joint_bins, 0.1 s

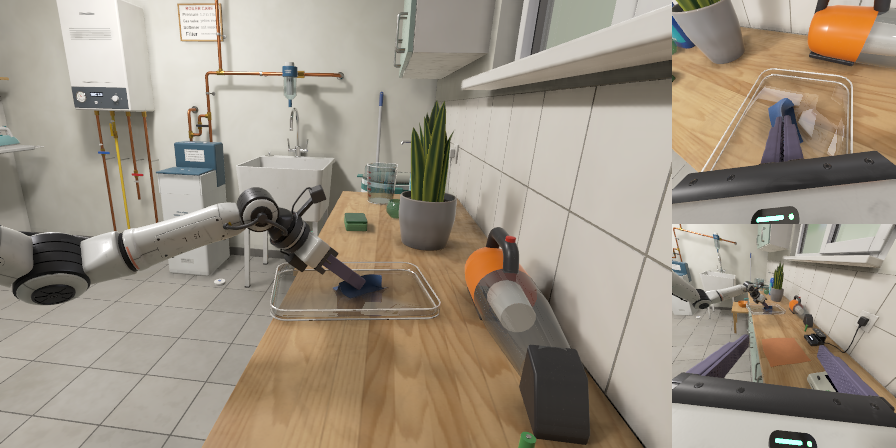R joints 16 41 0 134 -86 66 -25, 400 -82 233, 33 90 -26, 94 -34 4, 128. L joints 15 48 20 72 -149 57 8, 537 732 23, 62 43 -65, 57 -82 0, 3. Torso joints 373. Camera 581 42 359, -12 95 -30, 99 13 3

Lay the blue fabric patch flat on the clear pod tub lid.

128 128 128 128 128 128 128 255 124 128 131 130 129 128 128 45 128
